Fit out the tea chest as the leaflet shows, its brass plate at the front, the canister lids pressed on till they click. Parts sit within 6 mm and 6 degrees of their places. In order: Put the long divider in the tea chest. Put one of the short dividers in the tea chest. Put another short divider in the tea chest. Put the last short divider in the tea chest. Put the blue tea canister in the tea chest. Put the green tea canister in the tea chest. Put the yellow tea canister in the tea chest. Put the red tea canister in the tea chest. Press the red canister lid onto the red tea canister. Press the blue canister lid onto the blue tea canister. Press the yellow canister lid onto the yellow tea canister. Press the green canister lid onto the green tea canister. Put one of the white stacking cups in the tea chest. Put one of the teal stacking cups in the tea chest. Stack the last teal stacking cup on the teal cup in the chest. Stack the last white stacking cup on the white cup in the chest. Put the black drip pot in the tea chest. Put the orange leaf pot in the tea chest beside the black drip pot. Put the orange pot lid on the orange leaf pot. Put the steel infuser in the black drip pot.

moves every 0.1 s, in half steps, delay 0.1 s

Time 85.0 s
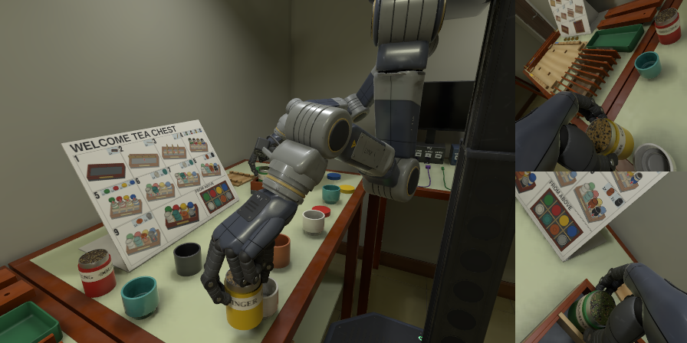C517 R505573480500600501401500513056t514510624i524581625m506581625r490542557l478541551e595525524 L492561332500600500587500550047t515484624i524423625m506423625r490457556l478458551e568548385

R504486500r500499506l500499503 L497434578500520500500
R504470504r500500504l501499505 L497456596500528500500
R503448508r500500503l501499504 L496478606500528500500
R503432525t501497500i500505500m500504500r500500502l501499504 L496492610502526500500
R505424547r500500502e504464535 L496496610502524500500
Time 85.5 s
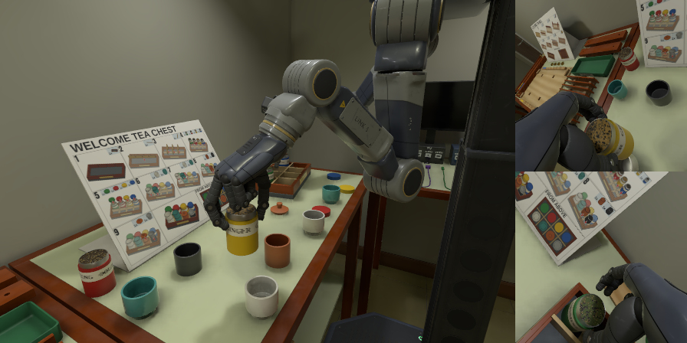C517 R505563483500600501401500513061t515509624i524584625m506585625r490540563l479539558e594522527 L491551358500600500595501530047t515484624i524423625m506423625r490457556l478458551e572548388

R506436571r500500502e520462540 L498498608500524500500
R506458591r500500502e536470538 L498498610500526500500
R509478602t500499500e547480531 L498498610502526500500
R513490604r500500501e551484526 L498498608502524500500t503476495i498513498
R519496603e554488522 L500500607500524500500e499502476
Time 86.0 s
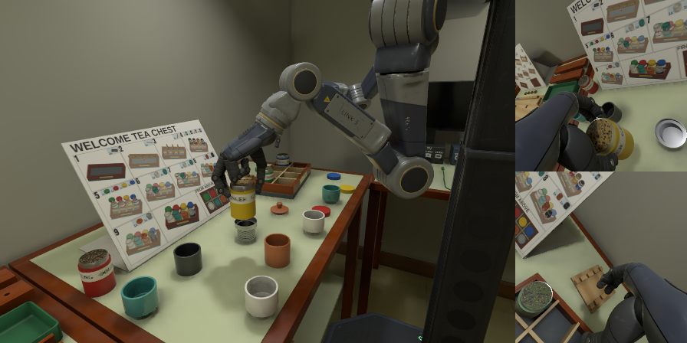C517 R507553507500600501401500513067t515506624i524588625m506588625r490540566l479539559e604514536 L490551388500600500600500507047t516484624i524423625m506423625r490457556l478458551e577547390

R527498604e556488518 L504500607500524500500
R540500597e563492515 L508498608502524500500
R550500592e567492509 L510498608502526500500
R561498585e572494504 L512500608502526500500
R572498578500500500500e575496498 L514498606502524500500
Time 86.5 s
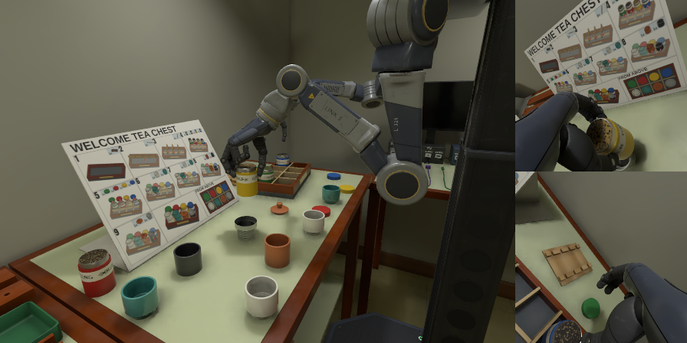C517 R519553534500600501401500513067t515506624i524588625m506588625r490540566l479539559e622512539 L492551418499600500599500483047t517484624i524423625m506423625r490457556l478458551e570548382

R576500573e575498494 L517498604500524500500
R579498569e572496490 L519498605500526500500
R572498560e562496487 L523500605502526498500
R561500549e548496487 L525500605502524498500t500476495
R544502535e531498491 L527498604502524500500
